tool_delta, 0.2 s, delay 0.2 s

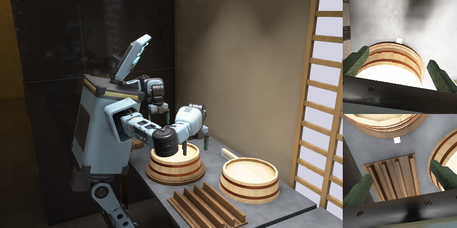R 109 671 1419, -1 100 2, 89 1 46, 110. L -87 668 1804, 1 100 -2, 89 0 45, 110. Base. Camera 884, 0 32 95, 100 1 0

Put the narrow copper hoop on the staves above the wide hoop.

done
